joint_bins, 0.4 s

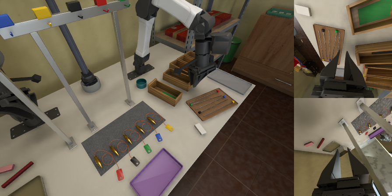R joints 30 -49 128 69 108 51, 205 -238 940, 59 -1 -81, 35 90 24, 26. L joints -15 11 98 58 92 59, 411 360 878, 21 9 -97, -94 29 -18, 19. Camera 650 -97 1301, -54 41 -74, 62 78 -2

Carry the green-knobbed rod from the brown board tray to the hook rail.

128 128 128 128 128 128 87 142 181 71 135 175 130 82
